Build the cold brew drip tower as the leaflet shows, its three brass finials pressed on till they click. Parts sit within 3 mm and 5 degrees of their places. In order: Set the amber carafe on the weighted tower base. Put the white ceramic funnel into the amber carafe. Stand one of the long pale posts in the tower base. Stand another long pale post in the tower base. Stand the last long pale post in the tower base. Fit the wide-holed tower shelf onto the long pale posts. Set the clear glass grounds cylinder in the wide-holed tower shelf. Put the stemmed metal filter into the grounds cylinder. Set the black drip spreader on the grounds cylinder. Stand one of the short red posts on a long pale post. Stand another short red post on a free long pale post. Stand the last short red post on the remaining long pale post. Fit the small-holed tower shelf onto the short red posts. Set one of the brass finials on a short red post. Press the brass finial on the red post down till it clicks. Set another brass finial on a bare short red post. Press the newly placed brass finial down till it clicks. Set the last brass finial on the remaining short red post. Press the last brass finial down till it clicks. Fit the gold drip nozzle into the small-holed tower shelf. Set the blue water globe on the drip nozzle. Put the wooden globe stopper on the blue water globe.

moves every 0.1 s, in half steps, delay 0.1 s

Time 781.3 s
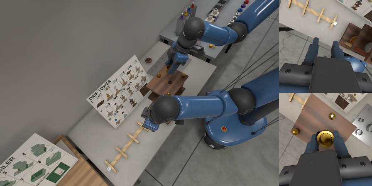C560 R522651362466594497490500600037e603635399 L492658300468594514540500592033e581637310

R502532487
R501520498
hold
hold
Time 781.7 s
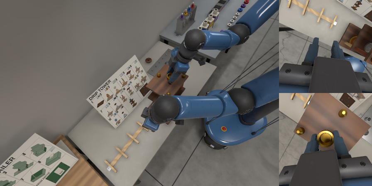C560 R522658357466594496490500599037e605636397 L492658300469594514540500592033e581637310

hold
R501508502
R501516504
R501518504
